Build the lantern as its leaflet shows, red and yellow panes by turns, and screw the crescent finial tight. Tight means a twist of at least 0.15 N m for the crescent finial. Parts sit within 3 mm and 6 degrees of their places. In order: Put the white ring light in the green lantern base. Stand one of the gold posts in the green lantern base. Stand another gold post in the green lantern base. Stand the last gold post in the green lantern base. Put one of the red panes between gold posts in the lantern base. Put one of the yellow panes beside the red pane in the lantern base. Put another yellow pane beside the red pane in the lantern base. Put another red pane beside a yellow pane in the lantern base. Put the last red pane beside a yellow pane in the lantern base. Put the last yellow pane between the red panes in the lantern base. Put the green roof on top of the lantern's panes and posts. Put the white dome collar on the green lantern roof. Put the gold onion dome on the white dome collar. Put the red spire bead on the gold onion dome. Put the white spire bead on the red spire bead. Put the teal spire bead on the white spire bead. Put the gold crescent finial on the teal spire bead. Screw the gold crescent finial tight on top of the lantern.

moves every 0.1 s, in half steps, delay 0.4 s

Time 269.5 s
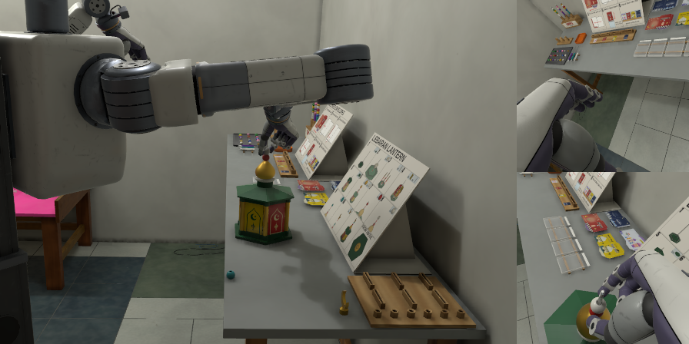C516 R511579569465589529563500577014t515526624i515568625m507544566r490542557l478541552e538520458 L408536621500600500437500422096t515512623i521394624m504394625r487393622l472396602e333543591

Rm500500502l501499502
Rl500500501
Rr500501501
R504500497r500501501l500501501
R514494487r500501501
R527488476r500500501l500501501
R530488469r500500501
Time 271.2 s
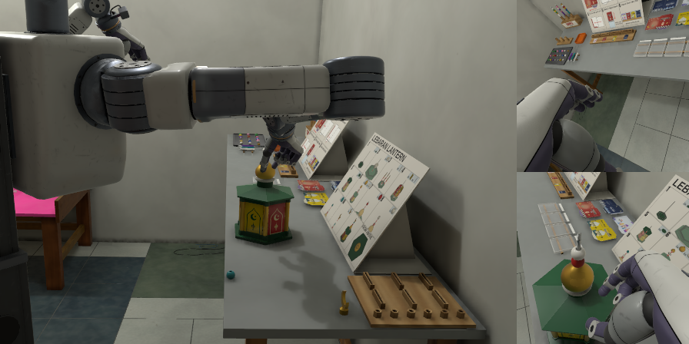C516 R512587549465589528563500577017t515524624i515570625m507543574r490540566l479539559e540524441 L408536621500600500437500422096t515512623i521394624m504394625r487393622l472396602e333543591

R470562420
R468562419
R467562421
R468564419498500499500
R469562422t501499500i500501500e482514454
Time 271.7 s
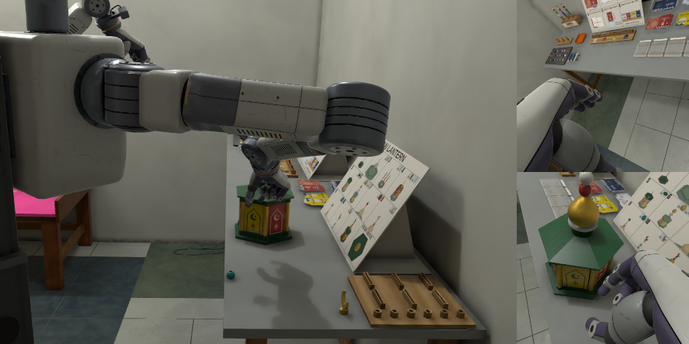C516 R505601531466590528564500577017t515524624i515570625m507543574r490540566l479539559e539534426 L408536621500600500437500422096t515512623i521394624m504394625r487393622l472396602e333543591

R472560426
R474556434t500499500
R482550454
R491542475
R497524494
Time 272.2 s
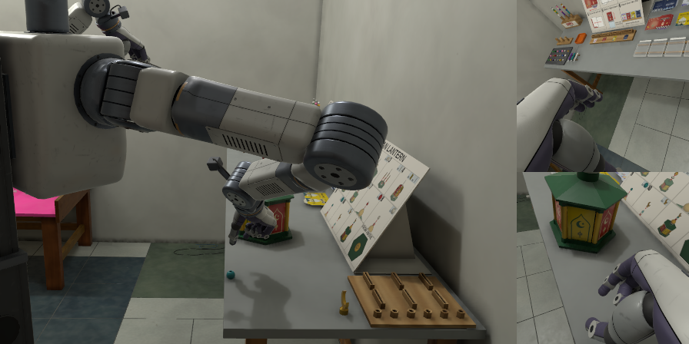C516 R496619508467590527564500577018t515524624i515570625m507543574r490540566l479539559e534540411 L408536621500600500437500422096t515512623i521394624m504394625r487393622l472396602e333543591

R500510500
hold
hold
hold
R502512501499500497500t500502500i500498500
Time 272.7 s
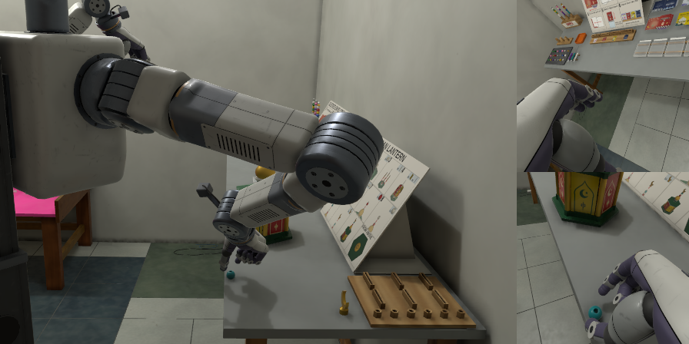C516 R493629500467590527563500577019t515523624i515571625m507543574r490540566l479539559e531544407 L408536621500600500437500422096t515512623i521394624m504394625r487393622l472396602e333543591

R501526503t500506499i500493499m500500497r500501498l500500498
R501532503t500501500i500498500m499500500r499500500l501500500
R500530500t500505499i500495499m500500499r500500499l500500499
R501518498t500498501i500503501m500500502r500500501l500500501
R500506500l500500501
Rr500500501
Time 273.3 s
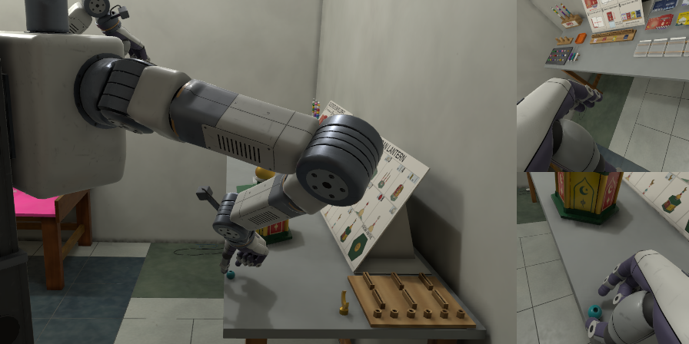C516 R493630500468591527563500577017t515524624i515570625m507543574r490540566l479539559e532545409 L408536621500600500437500422096t515512623i521394624m504394625r487393622l472396602e333543591

Rt500504500i500495500
Rt500505500
Rt500505500i500494500
Rt500504500i500494500
Rt500504500i500494500
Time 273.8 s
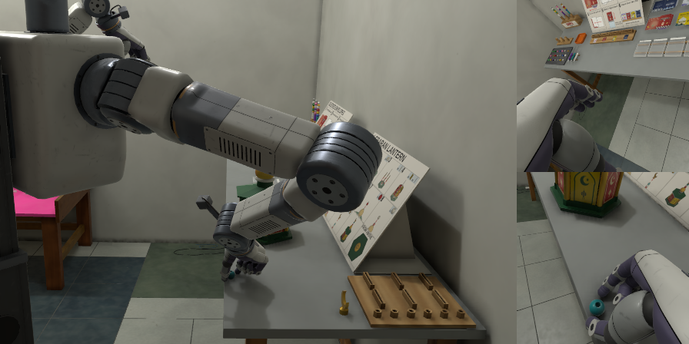C516 R493635500468591527563500577016t515525624i515569626m507543574r490540566l479539559e532547410 L408536621500600500437500422096t515512623i521394624m504394625r487393622l472396602e333543591

Rt500501500i500497499
Rt500505498i501494497m500500499r500500499l500500499
Rt501510497i502490496m500500497r500500497l501500497
Rt501512496i502489496
Rm500500497r500500497
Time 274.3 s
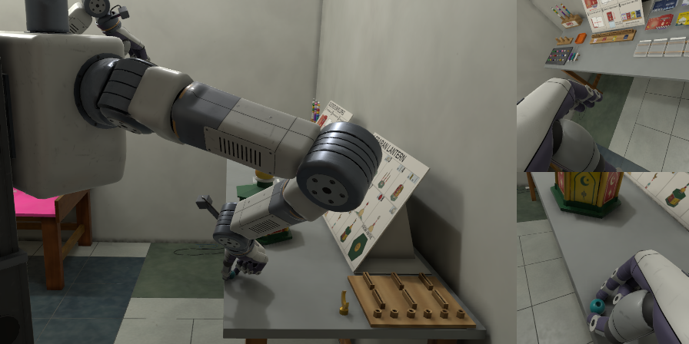C516 R493635500468591527563500577008t515530625i515562626m507543574r490540566l479539560e532547410 L408536621500600500437500422096t515512623i521394624m504394625r487393622l472396602e333543591

Ri501490497m500500497r500500497l501500498
Rm500500497l500500498
Rm500500497r500500497l500500498
Rm500500497r500500497l500500498
R500492500
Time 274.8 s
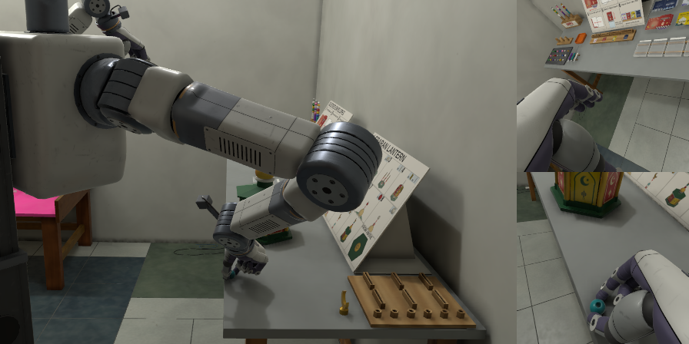C516 R493635500468591527564500577006t515531624i516561625m507543572r490540563l479539557e532547410 L408536621500600500437500422096t515512623i521394624m504394625r487393622l472396602e333543591

R500476500m500500497r500501497l500501498
R503460506
R507452517m500500497l500501498
R510442532e507476508
R512432550500498500500m500501498r499501499l500501499e514474521
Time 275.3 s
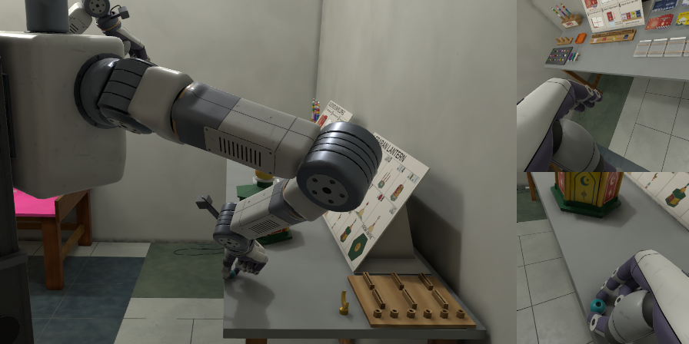C516 R493635500468591527563500577006t515531624i515561625m507544567r490540559l479539554e532547410 L408536621500600500437500422096t515512623i521394624m504394625r487393622l472396602e333543591

R515422560e516472529
R517420566
R518418569r500502499l500501500
R518418569
R518416569
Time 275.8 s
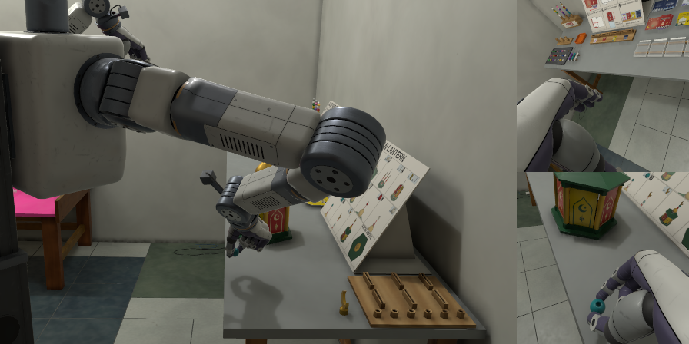C516 R495622506468591527563500577006t515531624i515561625m507544564r490541557l478541551e533542410 L408536621500600500437500422096t515512623i521394624m504394625r487393622l472396602e333543591

R519420569e516462554
R520422572e513458559 Le500502500
R521422575e511456560
R519424574e508460557
R521424575e505460559
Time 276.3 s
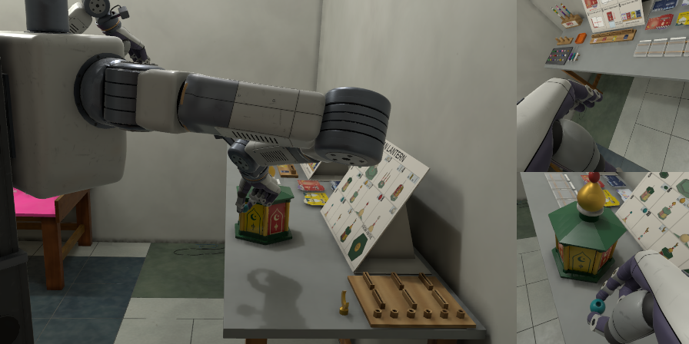C516 R499601523468591527563500578007t515531624i515561625m507545563r490543556l478542551e537535420 L408536621500600500437500422096t515512623i521394624m504394625r487393622l472396602e333543591

R521424575e501456557
R521424575
R521430575
R522434578
R519452574
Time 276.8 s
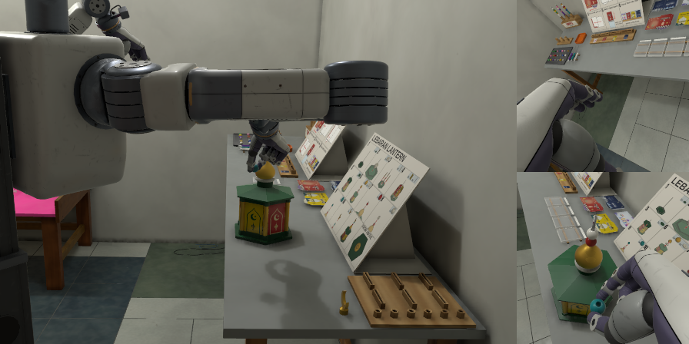C516 R504583540467591527563500578007t515531624i515561625m507545563r490543556l478542551e540524435 L408536621500600500437500422096t515512623i521394624m504394625r487393622l472396602e333544591

R517476566
R512498550502502501500
R507516529e497500528
R504518514e499502515
hold
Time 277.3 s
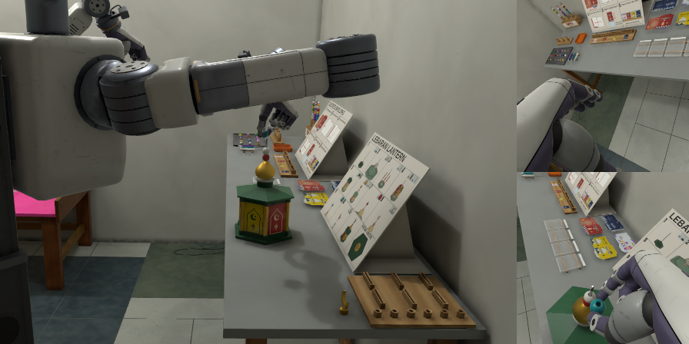C516 R510564562467591526563500578007t515531624i515561625m507545563r490543556l478542551e539515451 L408536621500600500437500422096t515512623i521394624m504394625r487393622l472396602e333544591

R500504500
hold
hold
hold
R500504500497500505500
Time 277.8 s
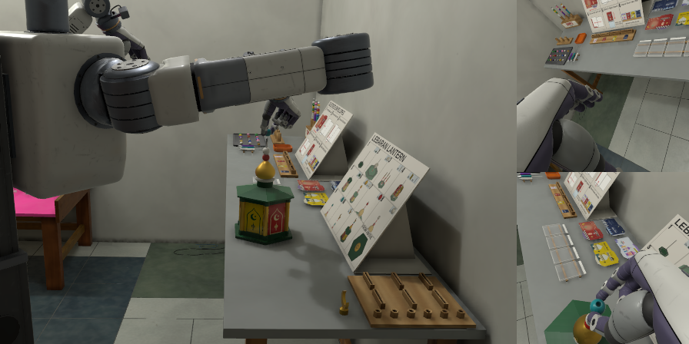C516 R511565569467590527563500577007t515531624i515561625m507545563r490543556l478542551e538515458 L408536621500600500437500422096t515512623i521394624m504394625r487393622l472396602e333543591

R500506500497500510500
R502508501498500508500
R500510500500500504500
R500510500
R500510500
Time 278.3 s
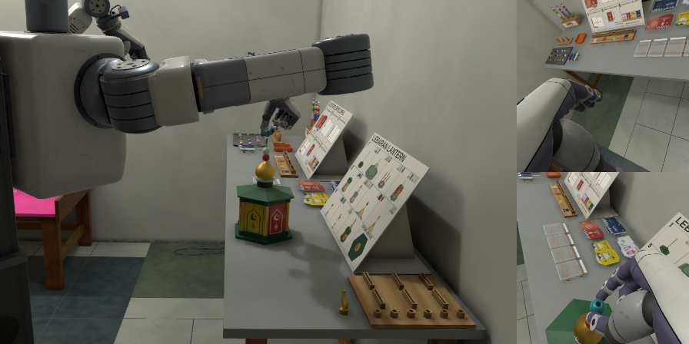C516 R511566569465590526563502577007t515531624i515561625m507545563r490543556l478542551e538515458 L408536621500600500437500422096t515512623i521394624m504394625r487393622l472396602e333543591

R500510500
R500510500
Rt500510497
hold
hold
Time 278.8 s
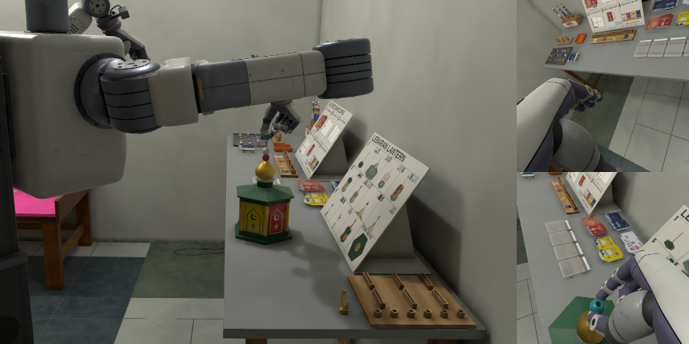C516 R511568569462589526563504577007t515531624i515561625m507545563r490543556l478542551e538517458 L408536621500600500437500422096t515512623i521394624m504394625r487393622l472396602e333543591

R500512500
R500526500
R500528500497500501500
R500516500
R498506499
R498504499
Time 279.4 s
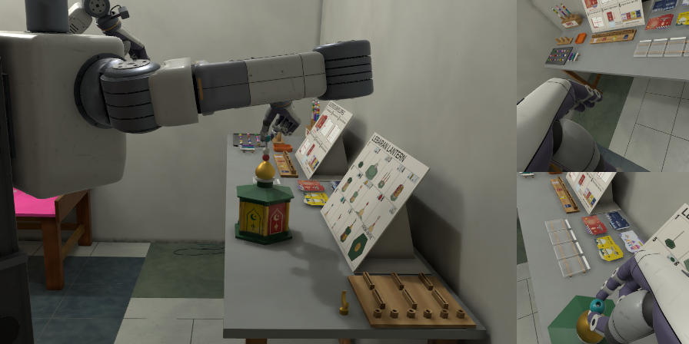C516 R511569569462589526563504577007t515531624i515561625m507545563r490543556l478542551e538518458 L408536621500600500437500422096t515512623i521394624m504394625r487393622l472396602e333543591

hold
hold
Rt499508498i501492498
Rt500503499i501497499
Rt500499500i500501500
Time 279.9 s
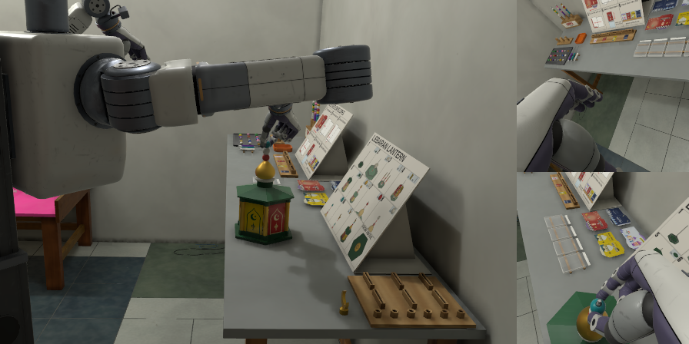C516 R511574569462589525563505577007t515531624i515561625m507545563r490543556l478542551e538520458 L408536621500600500437500422096t515512623i521394624m504394625r487393622l472396602e333543591

Rt500497500i500503500
Rt500495500i500505500
hold
Ri500504500m500499503r500498502l500499502
Rm500499507r500499504l500499503
Rm500498507r500498507l501498505
Rt500499501m499500506l501499503
Ri500501500m499500505r500500504l501498504
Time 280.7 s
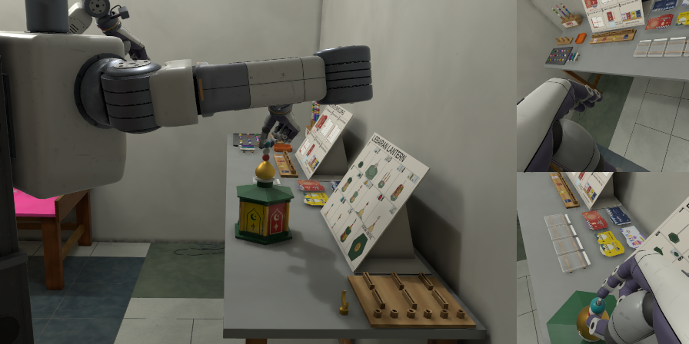C516 R511574569462589525563505577014t515526624i516566625m507545563r490543556l478542551e538520458 L408536621500600500437500422096t515512623i521394624m504394625r487393622l472396602e333543591

Rm500501503r500500502
Rm500500502r500500502l500499503
hold
Rm500500501r500500502
Rr500499501
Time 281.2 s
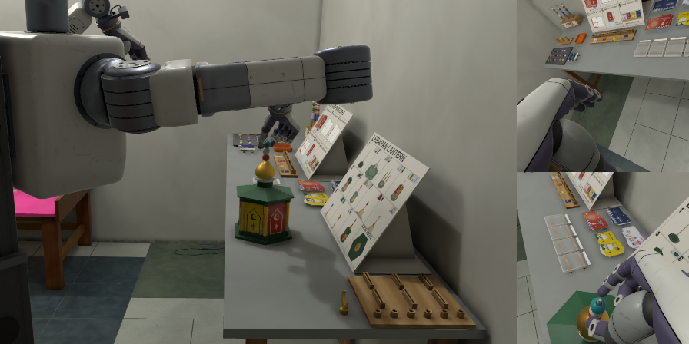C516 R511574569462589525563505577016t515525624i516569625m506543572r490541563l479540556e538520458 L408536621500600500437500422096t515512623i521394624m504394625r487393622l472396602e333543591

R507496495
R520490484
R529486475e504492468
R531486471e504492463
R523490478e503498474
R513494489e501498485
hold
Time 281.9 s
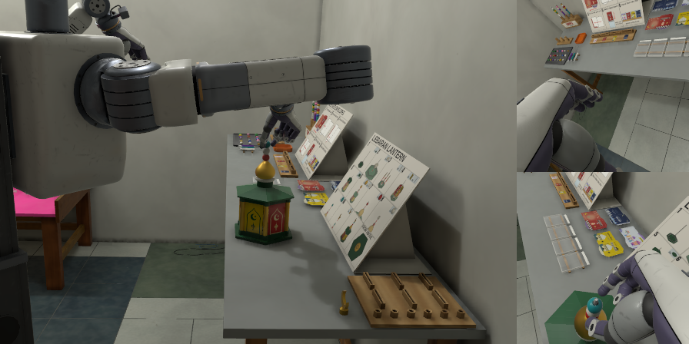C516 R512574568462589525563505577017t515525625i516570625m506543574r490540566l478539559e539520457 L408536621500600500437500422096t515512623i521394624m504394625r487393622l472396602e333543591

hold
hold
hold
Rt500496500i500505501m500500504
Rt500485502i501514502m499505522
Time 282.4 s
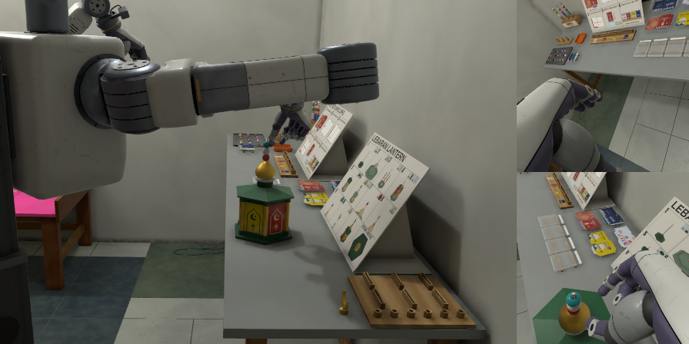C516 R518571563462589525563505577017t515525625i516570625m506543574r490540566l478539559e539519451 L408536621500600500437500422096t515512623i521394624m504394625r487393622l472396602e333544591

Rt500473501i505527501m498527543
Rt501472499i506527499m498549545
Rt500477497i506518498m499556528
Ri504510497m502535508
Rm502519499
Rm502507499
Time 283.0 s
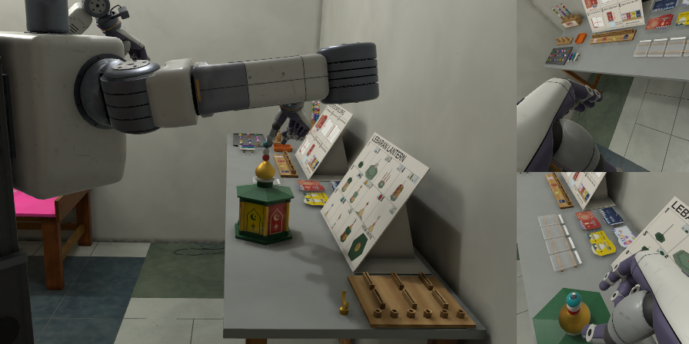C516 R517571563462589525563505577041t515510627i517584627m505548598r490540566l478539559e539519451 L408536621500600500437500422096t515512623i521394624m504394625r487393622l472396602e333544591

R501502498t500501501i501502500m501502500
R508510481498504499500
R516520458495510497500t500505501i500498500m500495500
R523534431492516494500i500498500m500497500
R528542413490520493500t500510503i500496501m500495500r500500499l501501499
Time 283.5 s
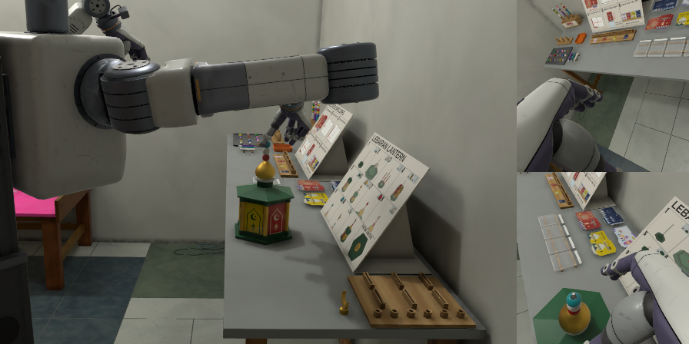C516 R517571563462589525563505577096t515488623i523601626m506605625r490540566l478539559e539519451 L408536621500600500437500422096t515512623i521394624m504394625r487393622l472396602e333544591

R531548403489522492500t500505501i500495500m500495500r500500501l501500501
R533548404488522493500t500509500m500495500e496510427
R533548404488522493500m500495500r500500501l500500501
R533548404489520492500t500507499i500492500m500490500
R532550402487522491500t500502499i500496500m500495500
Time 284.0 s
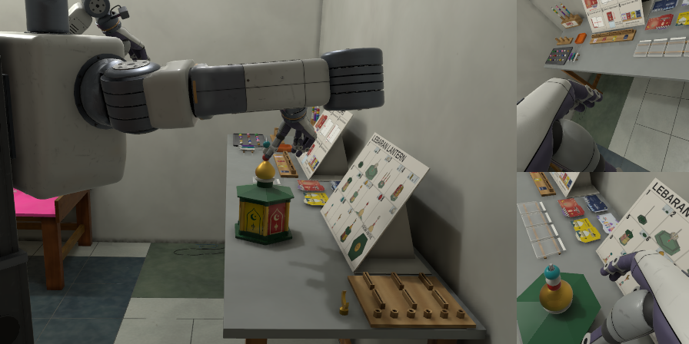C516 R522577551468592524571506570092t515494624i524600626m506601625r490540566l478539559e540521441 L408536621500600500437500422096t515512623i521394624m504394625r487393622l472396602e333544591

R532548402486522492500t500504500i500491500m500491500
R533548404486522492500t500504500i500497500m500495500
R533550404486522492500t500511500i500491500m500490500
R533550404489522492500t500504500i500496500m500495500
R534550403489522492500t500508500i500491500m500490500
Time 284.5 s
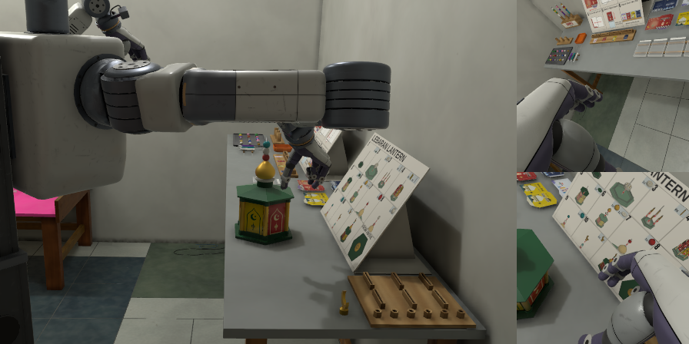C516 R531590526479596520584507554070t515505624i523590626m506590625r490540566l479539560e538526422 L408536621500600500437500422096t515512623i521394624m504394625r487393622l472396602e333544591

R534548403489522492500t500503500i500496500m500495500
R533548404486522492500t500509500i500491500m500490500
R533550404486522492500t500509500i500495500m500495500
R532550406487522491500t500511500i500489500m500495500
R531548408489522492500t500503500i500494500m500495500
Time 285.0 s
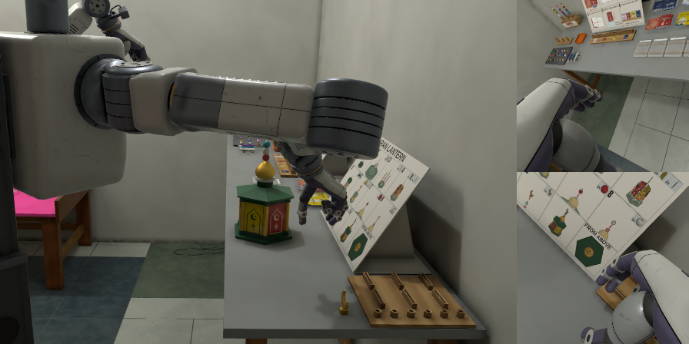C516 R540603501489599513593506536053t515512624i523582626m506580625r490540566l479539560e531531405 L408536621500600500437500422096t515512623i521394624m504394625r487393622l472396602e333544591

R527544419490520493500t500504500i500493500m500495500
R520540445493512496500t500501500i500498500m500499500
R511538472495506497500t500507499i500495499m500498499r500500499l500500499
R506524489t500503500i500498500m500498500l501500500
R501510498t500505499i500496499m500496499l500500499
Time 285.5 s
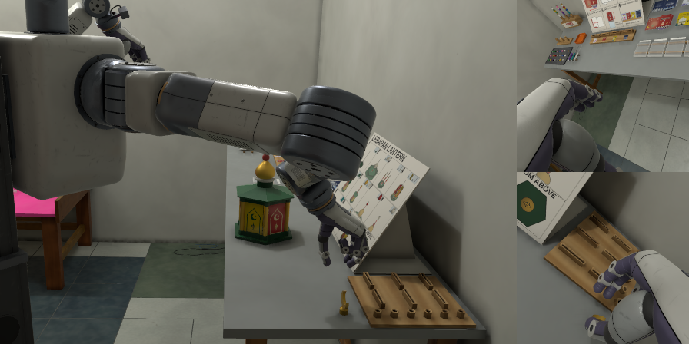C516 R549615476497600504599502517029t515525625i524569626m506570625r490540566l479539560e524533393 L408536621500600500437500422096t515512623i521394624m504394625r487393622l472396602e333544591

R500500500t500499500i500501500m500501500l500500501
Rt500499500i500501500m500500501
Rm500500501
R500506500
R501520503
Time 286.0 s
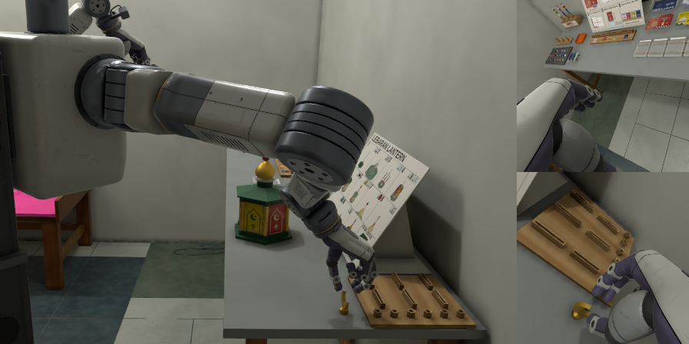C516 R552623468500600500599500511020t515529624i524564625m506565625r490540566l479539559e523534392 L408536621500600500437500422096t515512623i521394624m504394625r487393622l472396602e333544591

R501530503t500501500i500499500
R499534502
R500534500t500503499m500498499l500500499
R500532500t500507498i500497499m500496498r500501498l500500497
R500524500t500502500i500499500m500499500r500501500l500500499
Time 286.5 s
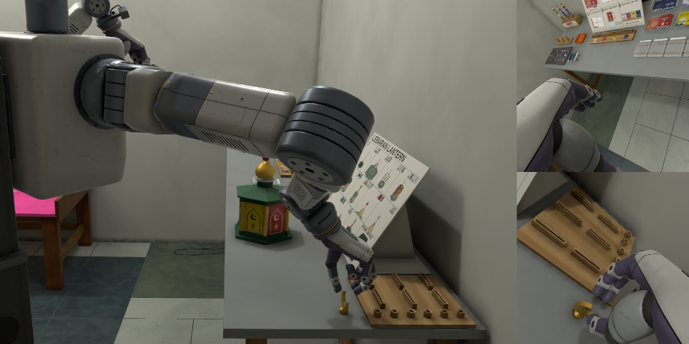C516 R552624468500600500599500511021t515528624i524565625m506565626r490540566l479539560e524534393 L408536621500600500437500422096t515512623i521394624m504394625r487393622l472396602e333544591

Rt500504499i500497499m500498499r500500499l501500499
Rt500504499i500497499m500498499r500500497l501501497
Rt500497501i500501500m500501500r500500501l500500501
Rt500499502i500498501m500498502r500500502
Rt500499502m500498502
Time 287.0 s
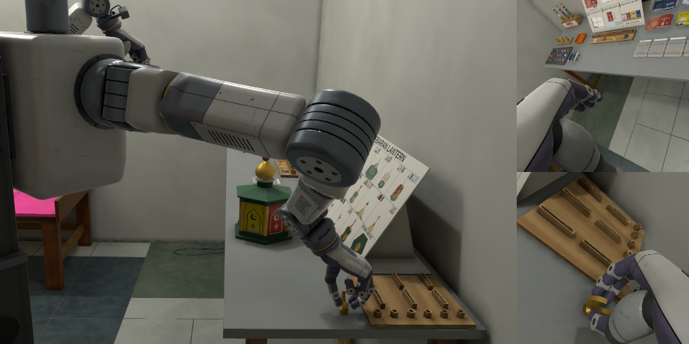C516 R552632468500600500599500511013t515534623i524562625m506562624r490541564l478539558e527535398 L408536621500600500437500422096t515512623i521394624m504394625r487393622l472396602e333544591

Rt500503500i500496500m500496500
Rt500506500i500495500m500494500
Ri500495500m500494500
Rt500504500i500495500m500495500
Rt500501500i500497500m500499500
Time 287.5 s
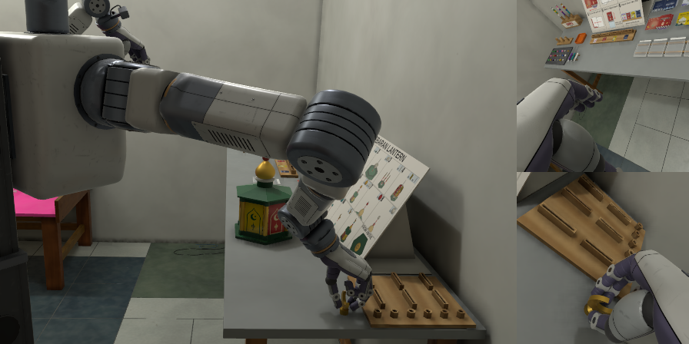C516 R552633468500600500599500511013t515533624i524561625m506561625r490540565l478539559e527535398 L408536621500600500437500422096t515512623i521394624m504394625r487393622l472396602e333544591

Rt501509497i499497499m500496498r500500499l501500499
Rt502516494i498494497m499493496r500500497l501500497
Rt502521491i498491496m499490495
Rr500500497
Ri498489496m500490495r500500497l501500498
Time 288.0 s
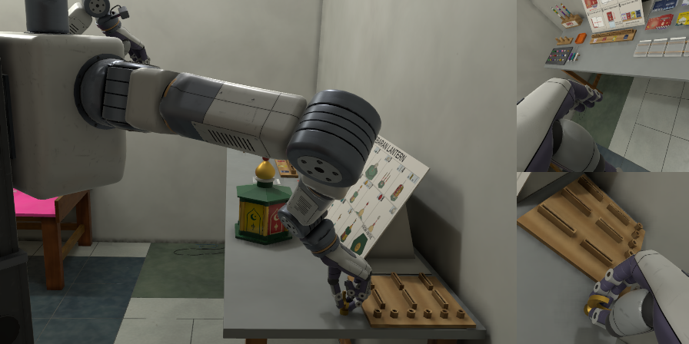C516 R552632468500600500599500511003t515537625i524555626m506555626r490540566l478539559e527535398 L408536621500600500437500422096t515512623i521394624m504394625r487393622l472396602e333544591

Rt502519493l501501498
Rr500500497l500501498
Ri498490496r500500497l500500498
R500498500
R500484500r500501497l500501498
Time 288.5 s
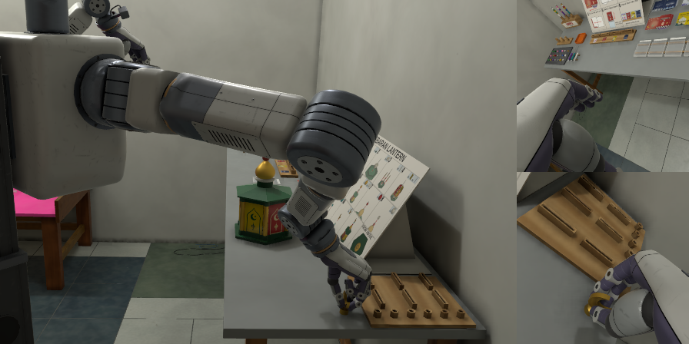C516 R552632468500600500599500511001t515539624i524555625m506555625r490540562l479539556e527535398 L408536621500600500437500422096t515512623i521394624m504394625r487393622l472396602e333544591

R499466502
R495456513500492500500
R490454527500480500500r499501499l500501499
R485454540500470500500
R483452548500464500500
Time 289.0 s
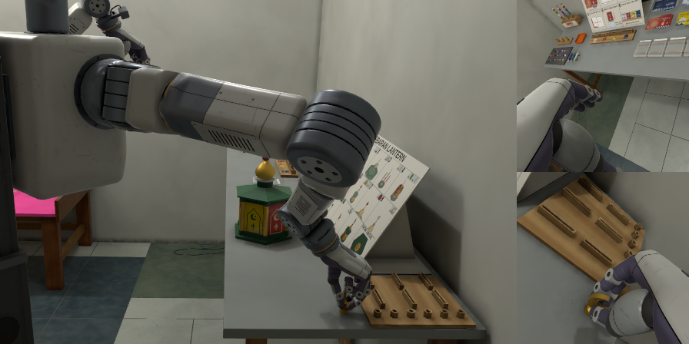C516 R552632468500600500599500511001t515539624i524555625m507555625r491540559l479540553e527535397 L408536621500600500437500422096t515512623i521394624m504394625r487393622l472396602e333544591

R483452552500460500500r500502499
R481452553502460501500
R480452555502460501500
R481452553500460500500
R481452553500460500500
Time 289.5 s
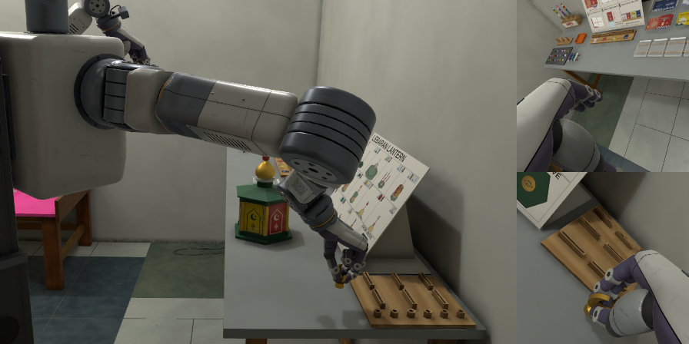C516 R549620476500600500596500529001t515539624i524555625m507555625r490542556l478542551e524534394 L408536621500600500437500422096t515512623i521394624m504394625r487393622l472396602e333544591

R481452553500460500500
R481452553502460501500
R482454554502460501500
R482452554500460500500
R480454555500460500500
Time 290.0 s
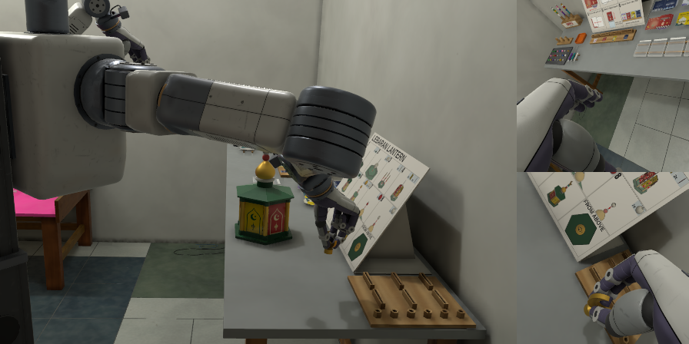C516 R545609488500600500582500558001t515539624i524555625m507555625r490543556l478542551e525533395 L408536621500600500437500422096t515512623i521394624m504394625r487393622l472396602e333544591

R479454557500460500500e520486534
R479456557500460500500e520482538 Le496496498
R478456558500460500500e520480543
R478460558502460501500e520480547
R478458558502460501500e520482552
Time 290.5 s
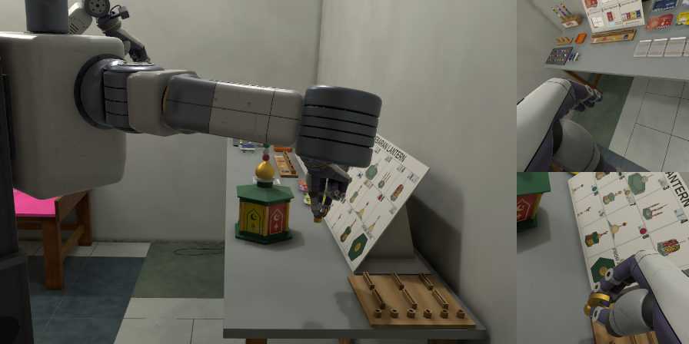C516 R539596502500600500556500583001t515539624i524555625m507555625r490543556l478542551e529532400 L408536621500600500437500422096t515512623i521394624m504394625r487393622l472396602e333544591

R477458560500460500500
R477460560500460500500
R477460560500460500500
R477460560500460500500
R477460560500460500500
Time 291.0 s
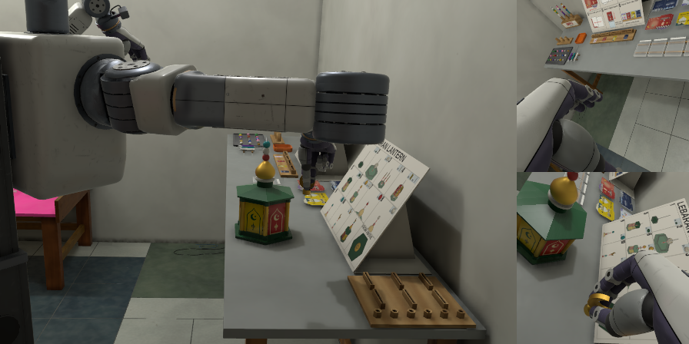C516 R534585517500600500523500597001t515539624i524555625m507555625r490543556l478542551e534527412 L408536621500600500437500422096t515512623i521394624m504394625r487393622l472396602e333544591

R476460562502460501500
R476460562502460501500
R474462561500460500500
R473466563500460500500e500484584
R471472566500460500500
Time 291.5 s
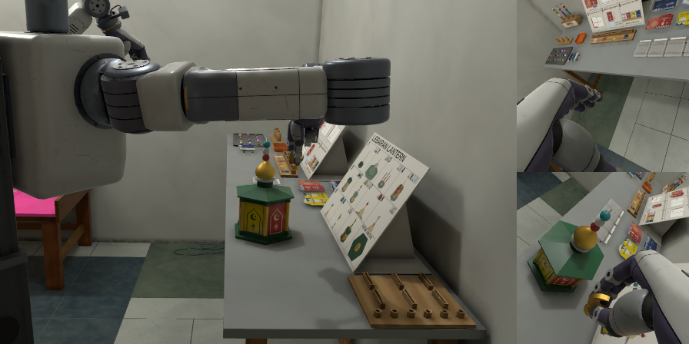C516 R527574534500600500484500599001t515539624i524554625m507555625r490543556l478542551e539523429 L408536621500600500437500422096t515512623i521394624m504394625r487393622l472396602e333543591

R469474567500460500500
R465478570500460500500
R463482569500462500500
R465486565501464498500
R470494556501468498500
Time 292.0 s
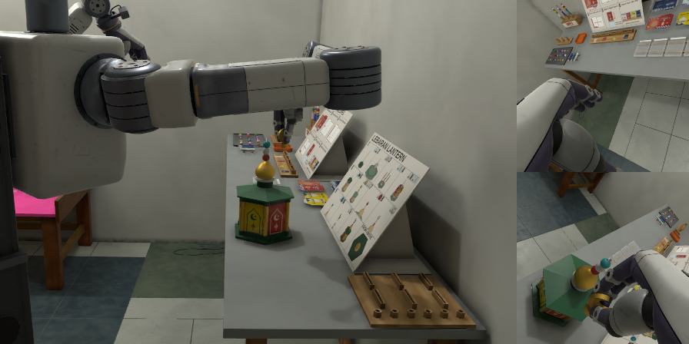C516 R520564550500600500451500587001t515539624i524554625m507555625r490543556l478542551e540520449 L408536621500600500437500422096t515512623i521394624m504394625r487393622l472396602e333543591

R479506539500478500500e481502553
R489518521500490500500
R496516507502496501500
hold
R501500498500500500500
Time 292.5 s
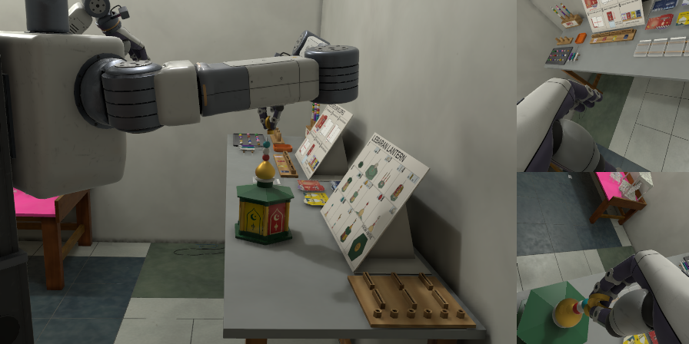C516 R512560567500600500425500566001t515539624i524554625m507555625r490543556l478542551e535521472 L408536621499600500437500422096t515512623i521394624m504394625r487393622l472396602e333543591

Rt503519492
hold
R502502501501500503500
R504506502502500508500
R505508503503500511500
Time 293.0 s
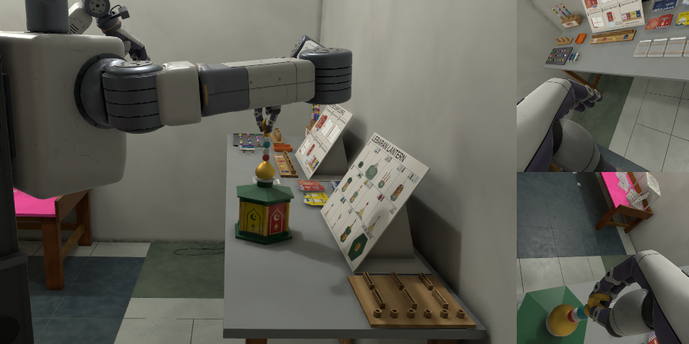C516 R510563569500600500422500562001t515539624i524554625m507555625r490543556l478542551e533521476 L409536621500600500437500422096t515512623i521394624m504394625r487393622l472396602e333543591

R504510502
R500510500
R498510499
R498508499
hold
